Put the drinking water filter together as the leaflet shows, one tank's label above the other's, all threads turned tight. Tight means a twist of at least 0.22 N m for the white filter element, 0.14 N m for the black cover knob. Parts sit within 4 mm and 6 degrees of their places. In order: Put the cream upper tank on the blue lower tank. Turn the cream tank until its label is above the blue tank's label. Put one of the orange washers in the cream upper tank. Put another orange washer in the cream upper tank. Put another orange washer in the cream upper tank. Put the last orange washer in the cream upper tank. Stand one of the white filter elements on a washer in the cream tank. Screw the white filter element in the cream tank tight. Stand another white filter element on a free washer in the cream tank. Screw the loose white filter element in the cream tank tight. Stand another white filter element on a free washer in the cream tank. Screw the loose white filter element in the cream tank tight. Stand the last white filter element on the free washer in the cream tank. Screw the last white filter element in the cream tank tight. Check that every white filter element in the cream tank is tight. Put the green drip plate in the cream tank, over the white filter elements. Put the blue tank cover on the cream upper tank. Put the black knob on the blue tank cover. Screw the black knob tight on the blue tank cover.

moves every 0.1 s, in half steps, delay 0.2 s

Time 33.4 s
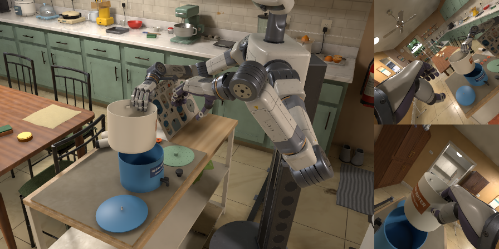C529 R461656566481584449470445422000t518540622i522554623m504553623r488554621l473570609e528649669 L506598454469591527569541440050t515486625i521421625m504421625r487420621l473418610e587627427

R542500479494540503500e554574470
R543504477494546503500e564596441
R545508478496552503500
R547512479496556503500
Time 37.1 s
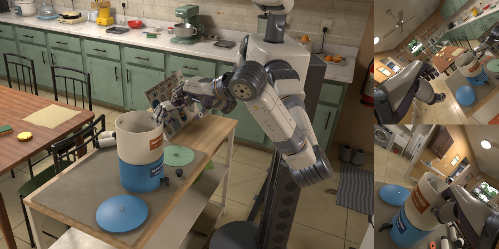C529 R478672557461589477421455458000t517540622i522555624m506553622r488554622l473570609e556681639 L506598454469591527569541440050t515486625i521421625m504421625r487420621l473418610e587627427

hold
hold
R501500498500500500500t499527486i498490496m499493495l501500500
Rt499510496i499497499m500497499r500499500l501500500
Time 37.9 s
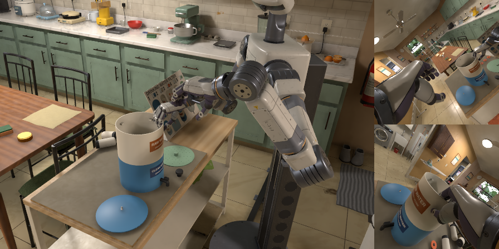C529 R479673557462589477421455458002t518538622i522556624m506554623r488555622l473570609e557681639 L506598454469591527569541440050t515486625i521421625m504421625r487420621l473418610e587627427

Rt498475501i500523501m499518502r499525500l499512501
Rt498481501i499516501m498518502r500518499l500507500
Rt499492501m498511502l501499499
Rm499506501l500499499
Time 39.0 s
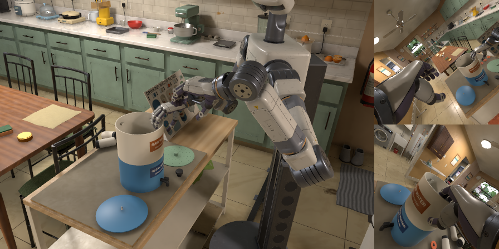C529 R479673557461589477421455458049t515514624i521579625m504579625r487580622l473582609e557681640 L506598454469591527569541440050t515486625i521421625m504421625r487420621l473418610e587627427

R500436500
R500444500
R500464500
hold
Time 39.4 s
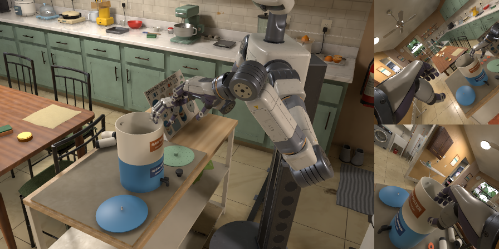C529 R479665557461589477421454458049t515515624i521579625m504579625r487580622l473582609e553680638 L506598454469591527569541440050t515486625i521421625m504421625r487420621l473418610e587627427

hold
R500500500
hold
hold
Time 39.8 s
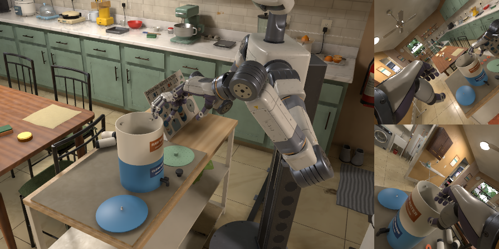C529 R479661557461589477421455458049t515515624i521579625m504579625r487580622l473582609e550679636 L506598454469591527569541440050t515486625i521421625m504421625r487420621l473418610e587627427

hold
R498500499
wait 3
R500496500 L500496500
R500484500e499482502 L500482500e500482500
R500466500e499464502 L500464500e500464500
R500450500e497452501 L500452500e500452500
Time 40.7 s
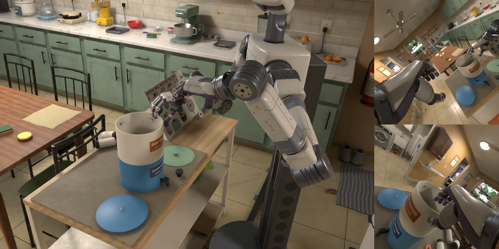C529 R478660557461589477421455458049t515515624i521579625m504579625r487580622l473582609e550679636 L506598454469591527569541440050t515486625i521421625m504421625r487420621l473418610e587626427

R501448503e495454497 L502448501e498450499
R500450500e495456497 L500450500e498452499
R500460500e500458500 L500458500e500458500
R500474500e509462505 L498474499e503470504
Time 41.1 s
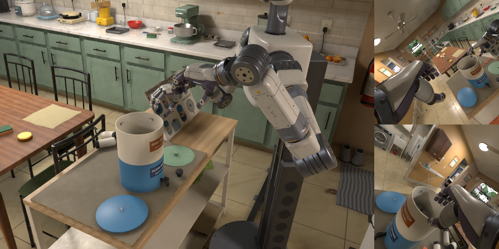C529 R478650558461589477421455458049t515515624i521579625m504579625r487580622l473582609e549671636 L506587454469591527569541440050t515486625i521421625m504421625r487420621l473418610e586618427

R500490500e509478505 L500490500
hold
hold
hold
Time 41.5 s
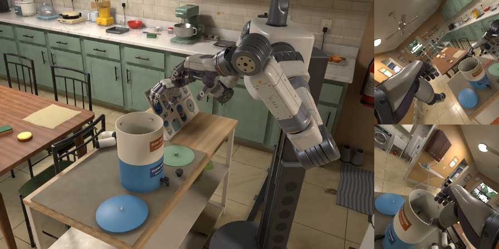C529 R478646557461589477421455458049t515515624i521579625m504579625r487580622l473582609e550664636 L506583454469591527569541440050t515486625i521421625m504421625r487420621l473418610e587611428

hold
hold
B502504508
B506511523
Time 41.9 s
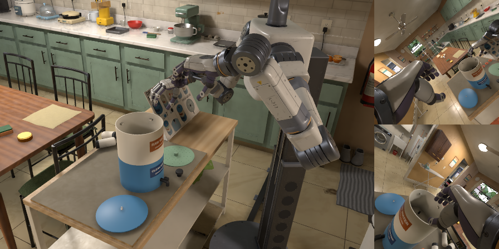C529 R478646557461589477421455458049t515515624i521579625m504579625r487580622l473582609e550664636 L506583454469591527569541440050t515486625i521421625m504421625r487420621l473418610e587612428

B511519541
B516525554
B518528560
B519527560
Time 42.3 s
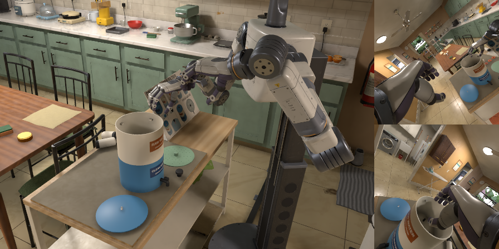C529 R477646543463589473425454452049t515515624i521579625m504579625r487580622l473582609e543664629 L513582442467591523573541446050t515486625i521421625m504421625r487420621l473418610e594612423

B517521550
B511513534
B505505515
hold
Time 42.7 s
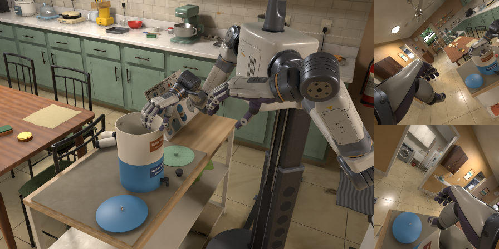C529 R475646509468589468434455440049t515515624i521579625m504579625r487580622l473582609e526664606 L527584415463591519581541459050t515486625i521421625m504421625r487420621l473418610e611612412

hold
hold
hold
hold
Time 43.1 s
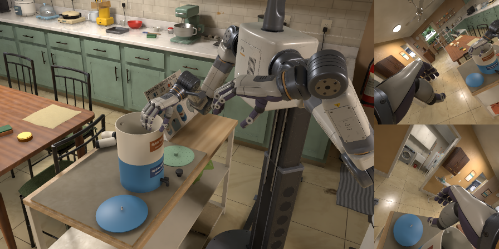C529 R475646509468589467435454439049t515515624i521579625m504579625r487580622l473582609e524664603 L529583417463591518582541460050t515486625i521421625m504421625r487420621l473418610e614612411

Rt500499500i500501501m500501500
Rt499494501i501507502m500504501r500495499l500499500
Rt499485501i502515501m500512501r500480489l502486498
Rt500478499i502522498m501521500r502463468l505465485
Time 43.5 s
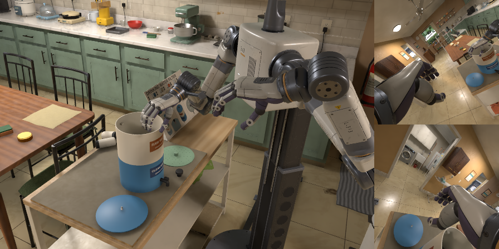C529 R475646508468589467435455439053t515513625i521582626m504580626r487579622l473581609e524664603 L529583415463591518582541460050t515486625i521421625m504421625r487420621l473418610e614612411

Rt500480497i502516498m502522499r503467452l506460464
Ri501510499m502515499r502483461l504475456
Rt500494499i501505499l501492470
hold
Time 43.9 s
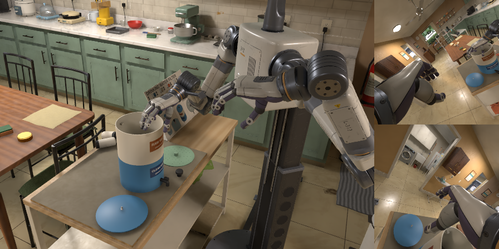C529 R475646508468589467435455439096t515490623i523604625m506604626r490540575l479538575e524664603 L529583415463591518582541460050t515486625i521421625m504421625r487420621l473418610e614612411

Rr500500498l501500498
R494502508501502498500t500516502i500490501m500491500r500500496l500501496
R478506525504504497500t500517502i500488501m500488500
R459508549505508494500t500514501i500488500m500489500
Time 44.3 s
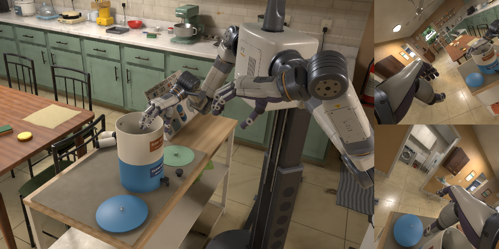C529 R475646508468589467435455439096t515488623i524605625m506606626r490540569l479538563e524664603 L529583416463591518582541460050t515486625i521421625m504421625r487420621l473418610e614612411

R441510575509510491500t500509500i500491500m500489500
R430510595510512489500t500510500i500490500m500488500
R428508607510514489500t500510500i500489500m500488500l501500500
R431504615510514489500t500503500i500491500m500495500
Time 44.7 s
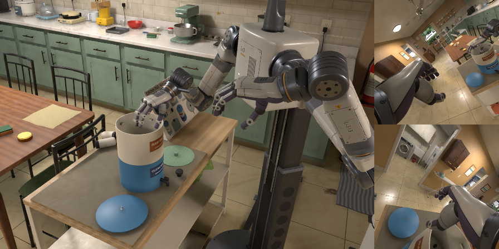C529 R465648522472592474428462442064t515508625i524587626m506588626r490540566l478539560e520661612 L529583415463591518582541460050t515486625i521421625m504421625r487420621l473418610e614612411

R436500618508514489500t500502500i500496500m500495500
R444498620507512490500t500499500m500498500
R451500624507510490500t501513498i499494499m500492498r500501499l500500499
R460508628507510490500t500501499i500498499m500498499r500501500l500499500
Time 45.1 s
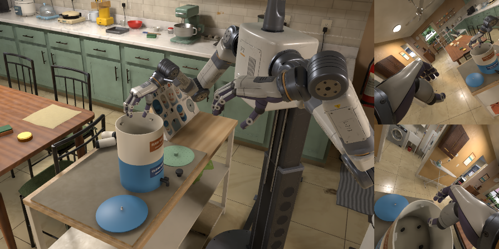C529 R453649543476595481421470446052t515513625i524579626m506581626r490540566l479539560e518656623 L529583416463591518582541460050t515486625i521421625m504421625r487420621l473418610e614612411

R470520627506510492500t500500499i500501500
R481540623506512492500t499495501m500502501
R492566606507512490500
R499590588507510490500
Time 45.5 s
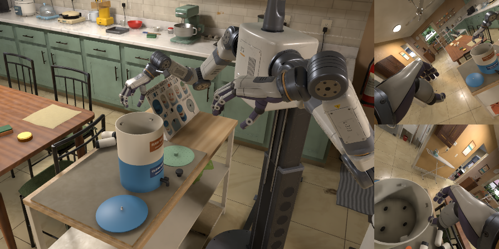C529 R446651570481597487416477451046t515516624i523577625m506578625r490541566l479539560e522649641 L529583416463591518582541460050t515486625i521421625m504421625r487420621l473418610e614612411

R504610565507510490500
R506624546506512489500
R507630531506512489500
R508634520506510489500
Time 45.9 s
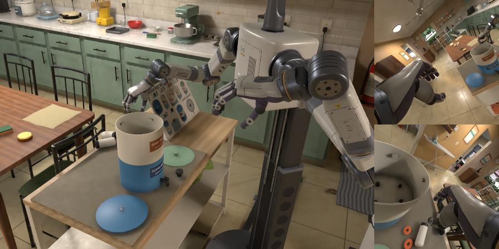C529 R446671587488599493411486457049t515515625i523578626m506578625r490541566l479539560e534646651 L529583416463591518582541460050t515486625i521421625m504421625r487420621l473418610e614612411

R506634510505510491500
R504634505505510491500
R504630500505510491500
R504612497504508493500
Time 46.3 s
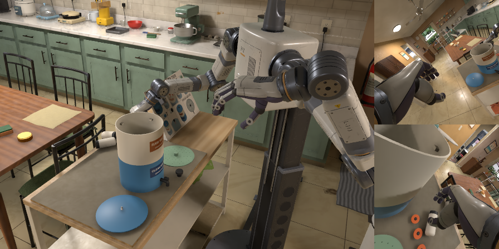C529 R447698591495600497407494463048t515515625i523578626m506578625r490541566l479539560e541652647 L529583416463591518582541460050t515486625i521421625m504421625r487420621l473418610e614612411

R503588495503506495500
R500556496504504497500
R499528497
hold
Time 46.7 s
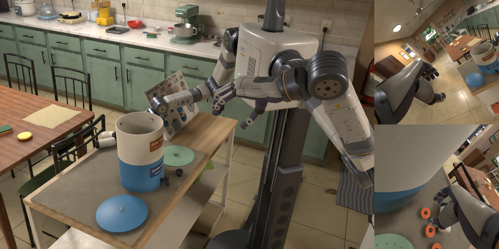C529 R448719590500600499405500468048t515515625i523578626m506578625r490541566l479539560e543658638 L529583416463591518582541460050t515486625i521421625m504421625r487420621l473418610e614612411

hold
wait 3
R501498503
hold
hold
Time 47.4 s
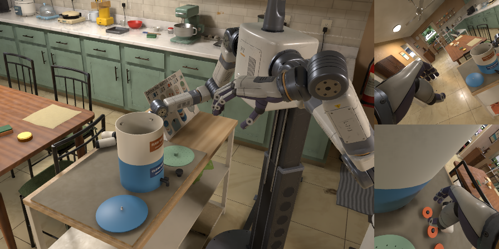C529 R448721590500600500405500468048t515515625i523578626m506578625r490541566l479539560e543659637 L529583416463591518582541460050t515486625i521421625m504421625r487420621l473418610e614612411

hold
R499522502
R499542502498502499500
R501552503
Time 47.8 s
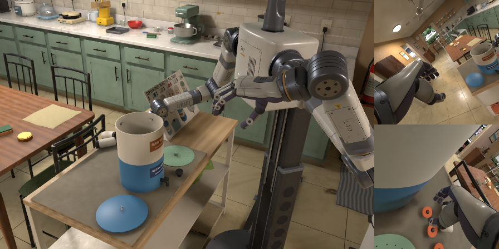C529 R448721590500600500405500468048t515515625i523578626m506578625r490541566l479539560e543659637 L529583416463591518582541460050t515486625i521421625m504421625r487420621l473418610e614612411

R500548500
R500540500
R500528500
R500516500
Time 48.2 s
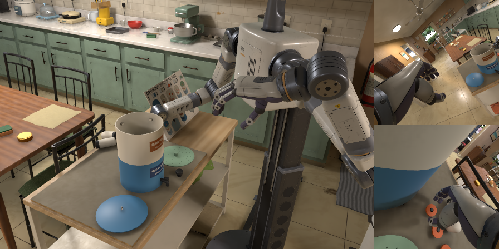C529 R448730591500600499405500469048t515515625i523578626m506578625r490541566l479539560e542660634 L529583416463591518582541460050t515486625i521421625m504421625r487420621l473418610e614612411

hold
hold
Rt500507500i500495500m500495500
hold
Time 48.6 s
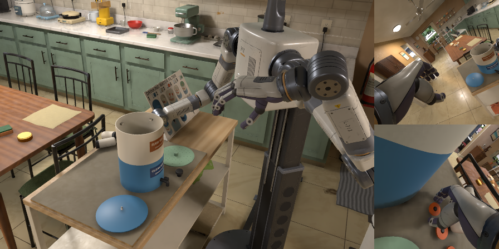C529 R448734591500600499405500469048t515515625i523578626m506578625r490541566l479539560e542661633 L529583416463591518582541460050t515486625i521421625m504421625r487420621l473418610e614612411

Rt500507500i500495500m500495500
Rt500502500i500499500m500499500
Rt501512498i500494499m500495499r500500499l500501499
Rt502523494i499488498m500489497r500500497l501500497
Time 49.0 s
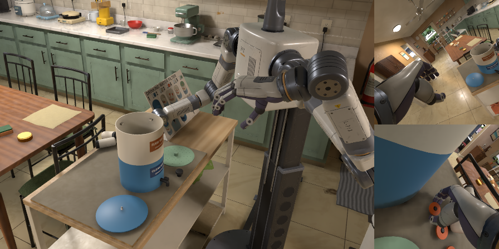C529 R448734591500600499405500469036t515522625i523573626m506573625r490541566l479539560e542661633 L529583416463591518582541460050t515486625i521421625m504421625r487420621l473418610e614612411

Rt503529490i499485496m499486495l501500497
Rt502520494i499491498m500491497r500500497l501501497
Rt501510498i499496499m500496499r500500497l501501497
Rt500503499i499499500m500499500
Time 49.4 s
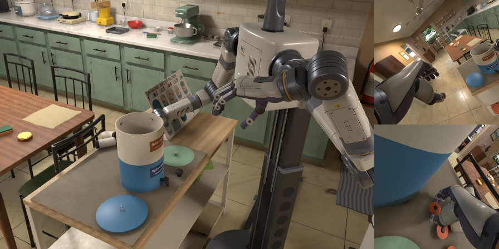C529 R448734591500600499405500469029t515526624i524570625m506570625r490540563l479539557e542661633 L529583416463591518582541460050t515486625i521421625m504421625r487420621l473418610e614612411

Rt499501499i499500500r500500497l500500498
Rm500499500r500501498l500501498
R499490502l500501500
R499470502t500507499i500498499m500498499
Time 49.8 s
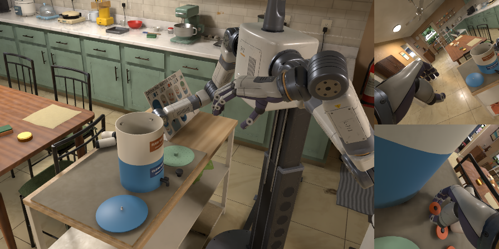C529 R448734591500600499405500469032t515524624i523571625m506571625r490540560l479540554e542661633 L529583416463591518582541460050t515486625i521421625m504421625r487420621l473418610e614612411

R497448505t501511498i500496499m500496498r500501499l500500499
R492428511501498498500t501513497i500495499m500495498r500501498l500501498
R488406519t501513497i500494499m500494498
R487384520500498500500r499501498
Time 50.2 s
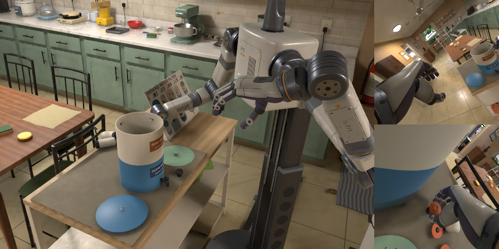C529 R448727591500600499405500469031t515525624i524571625m506571625r490542559l479541553e543660635 L529583416463591518582541460050t515486625i521421625m504421625r487420621l473418610e614612411

R488368519500498500500t501511498i499494499l500500499
R488362514500496500500t501513497i499494499m500493498
R491362504t501514497i499493499m500492498
R494362495
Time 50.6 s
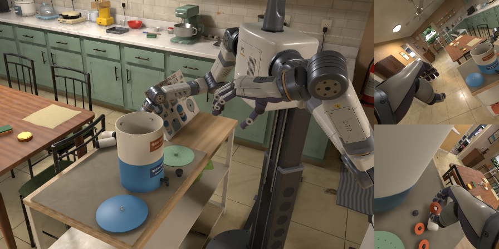C529 R445699596500600500406500467030t515526624i524570625m506571625r490543557l478542551e539652646 L529583416463591518582541460050t515486625i521421625m504421625r487420621l473418610e614612411

R499362481501496498500t501512498i499494499m500493499
R504368466t501510498i499495499m500495499
R511378445t501507498i499497499m500496499r500501499
R520392423498498499500t501505499i499498500m500497499
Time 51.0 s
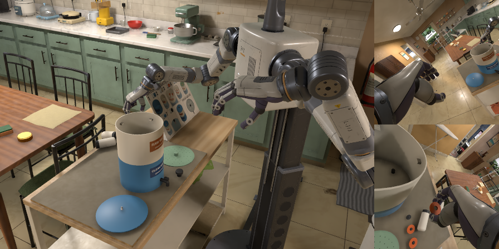C529 R445675593500600500406500465030t515525624i524570625m506571625r490543556l478542551e533647650 L529583416463591518582541460050t515486625i521421625m504421625r487420621l473418610e614612411

R529414400498496499500t500504499i500499499m500498499r500500501l501500501
R533436384500496500500t500503500i500499500r500499503l501499502
R536462374500496500500l501499503
R539484369500494500500t500507499i499497500m500497499r500499502
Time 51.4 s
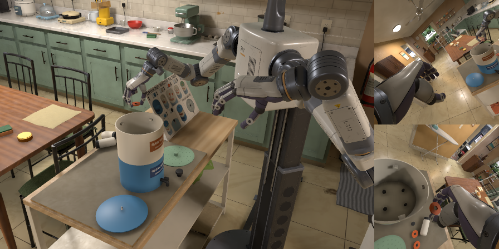C529 R449654577500600500407500464031t515524624i524570625m506571625r490543557l478541552e519645644 L529583416463591518582541460050t515486625i521421625m504421625r487420621l473418610e614611411

R539502369500490500500t501508498m500496499r500500499l500500499
R532516377500488500500t501507498
R526524394498488499500t500504499m500497499r500500499l500500499
R517524421500488500500m500497500r500500501l501500501
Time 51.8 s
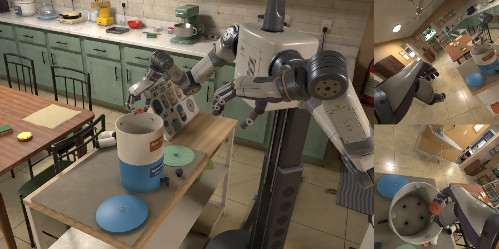C529 R457651550500600500409500459031t515525624i523570625m506571625r490542558l478541553e508649626 L529583415463591518582541460050t515486625i521421625m504421625r487420621l473418610e614611411

R508518455500490500500
R501510480t500506499
Rt500505499m500497499l500500501
R500500500t500504500i500498500r500499501
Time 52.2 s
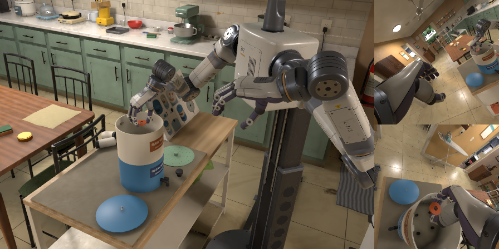C529 R460656536500600501412501452031t515524624i523570625m506571626r490542559l479541553e506652613 L529583415463591518582541460050t515486625i521421625m504421625r487420621l473418610e614611411

hold
R500504500m500498499
R500526500t501504499i500499499r500500501l501500501
R499552502t501503499
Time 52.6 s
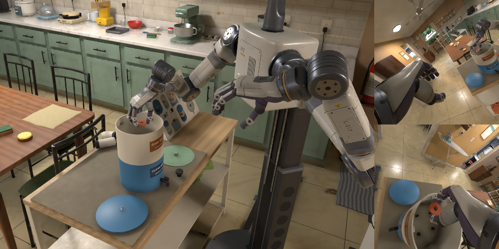C529 R460656536500600500412500452031t515524625i523570626m506570625r490541560l478541554e506652613 L529583416463591518582541460050t515486625i521421625m504421625r487420621l473418610e614612411

R501580503m500499500r500500502l501499502
R501592503i500499500
R504594502t500506499i500498500m500497499
R504588502t500508499i500497500m500496499r500500499l500501499
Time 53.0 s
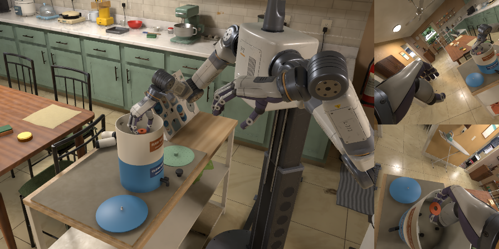C529 R460670536500600500412501452032t515524624i524570625m506571625r490541562l479540556e513655617 L529583416463591518582541460050t515486625i521421625m504421625r487420621l473418610e614612411

R504574502r500500497l500500498
R502560501t500506499l500500498
R500550500t500504499i499498499m500497499l500501498
R500540500l500501500
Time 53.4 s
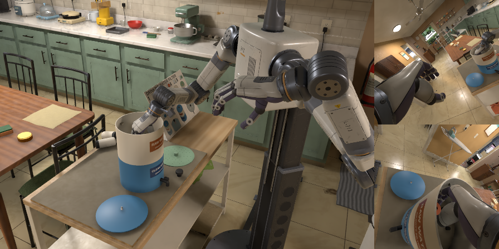C529 R460686536500600500412500452031t515525624i524570625m506571625r490541560l479540555e519658619 L529583416463591518582541460050t515486625i521421625m504421625r487420621l473418610e614612411

R500526500r500500501
Rt500504499i500499500
Rt501505499
Rt501506499i500498500
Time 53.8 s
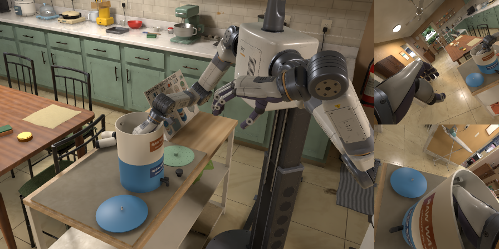C529 R460692536500600500412500452031t515524624i523570625m506571625r490541560l478541554e521659620 L529583416463591518582541460050t515486625i521421625m504421625r487420621l473418610e614612411

Rt501507499m500497499r500500499
R500502500r500501499l501500499
R500508500t500506499
R500514500498502499500t500505499
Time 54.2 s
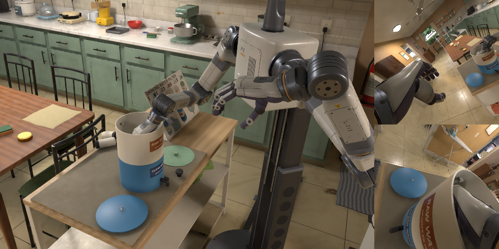C529 R460691536500600500412500452031t515525624i524570625m506571625r490541560l478541554e521659620 L529583416463591518582541460050t515486625i521421625m504421625r487420621l473418610e614612411

R500516500t500504499
R500514500r500500501l500500501
hold
hold
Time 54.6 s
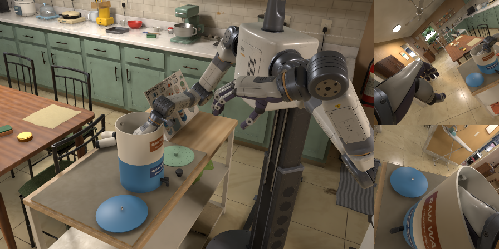C529 R460694536501600499412500453031t515524624i524570625m506571625r490542559l479541554e522660620 L529583416463591518582541460050t515486625i521421625m504421625r487420621l473418610e614612411

Rt500506499
hold
Rt500505500m500498500r500500499
Rt500501500i500499500m500499500r500500499
Rt500499500i500501500m500501500r500500501
Rt500497500i500503500m500503500r500500501
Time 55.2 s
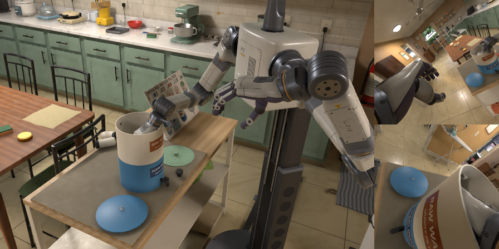C529 R460695536501600499412500453031t515524624i524570625m506571625r490542560l479541555e522660620 L529583416463591518582541460050t515486625i521421625m504421625r487420621l473418610e614612411

Rt500496500i500505500m500504500
hold
Rt500497500r500500502l500500502
Rr500498503l500498503
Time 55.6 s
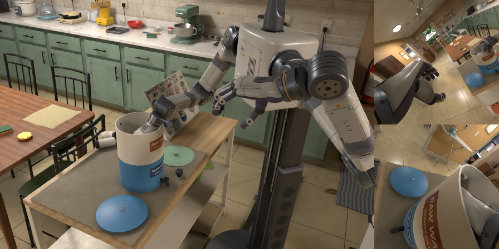C529 R460695536501600499412500453037t515521625i524573625m506574625r490542561l479541555e522660620 L529583416463591518582541460050t515486625i521421625m504421625r487420621l473418610e614612411

R500496500r500498503
R500476500r500499503l501499503
R498452499502498501500
R497434496
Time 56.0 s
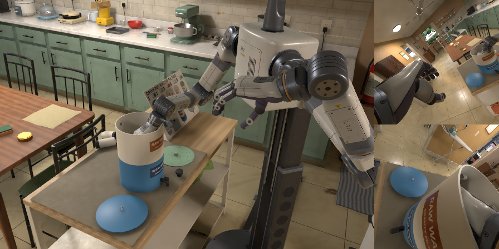C529 R460694536501600499412500453041t515519625i524575625m506575625r491540564l478539558e522660620 L529583416463591518582541460050t515486625i521421625m504421625r487420621l473418610e614612411

R497424496r500500501
R499412497
R498402499
R500398500
